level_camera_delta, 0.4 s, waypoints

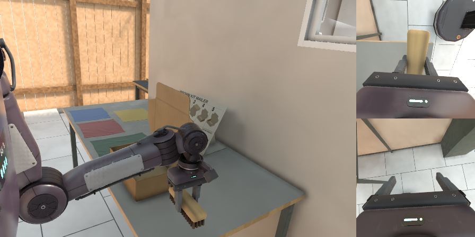R 174 454 181, 50 82 27, 47 0 -88, 110. L 53 479 595, 0 100 0, -88 0 -48, 44. Base. Camera 1461, 2 34 94, 100 -6 0

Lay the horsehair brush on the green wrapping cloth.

R506503495500500501500 L506500496500500501493 B502518500
